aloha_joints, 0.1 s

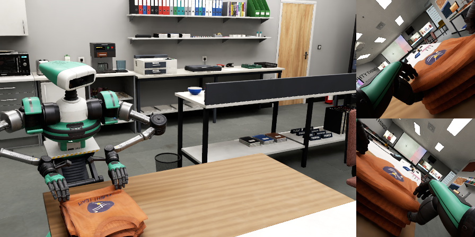R joints 89 64 -112 130 -18 -59 104, 527 -152 91, 57 8 -82, 81 12 58, 50, tips 15 13 124, 21 77 125, 4 77 125, -13 78 121, -28 80 109. L joints 80 50 -102 126 -13 -72 97, 528 83 91, 57 -5 -82, -82 10 -57, 46, tips 15 -16 124, 21 -77 125, 4 -78 125, -13 -78 122, -28 -80 110. Torso joints 189. Base. Camera 1932 -373 819, -84 47 -26, 48 88 1
[1.400, 0.873, -1.772, 2.207, -0.220, -1.257, 1.700, 0.48, 0.015, -0.016, 0.124, 0.021, -0.077, 0.125, 0.004, -0.078, 0.125, -0.013, -0.078, 0.122, -0.028, -0.080, 0.110, 1.552, 1.125, -1.947, 2.261, -0.307, -1.025, 1.816, 0.52, 0.015, 0.013, 0.124, 0.021, 0.077, 0.125, 0.004, 0.077, 0.125, -0.013, 0.078, 0.121, -0.028, 0.080, 0.109, 0.189, 0.000, 0.000, 0.000]

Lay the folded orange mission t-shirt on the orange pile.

[1.402, 0.874, -1.769, 2.209, -0.216, -1.257, 1.698, 0.56, 0.015, -0.013, 0.124, 0.021, -0.082, 0.125, 0.004, -0.082, 0.125, -0.013, -0.082, 0.122, -0.028, -0.084, 0.110, 1.554, 1.127, -1.945, 2.263, -0.302, -1.024, 1.813, 0.65, 0.015, 0.004, 0.124, 0.021, 0.082, 0.125, 0.004, 0.081, 0.125, -0.013, 0.082, 0.121, -0.027, 0.084, 0.109, 0.189, 0.000, 0.000, 0.000]
